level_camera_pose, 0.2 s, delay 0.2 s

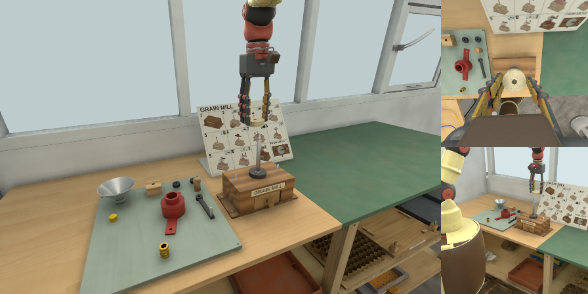R 104 159 627, 0 100 -2, 92 0 39, 56. Base. Camera 428, -1 38 92, 100 2 0
R526540407500600498592500539056 B500500500

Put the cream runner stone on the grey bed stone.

R526542406501600499592500539047
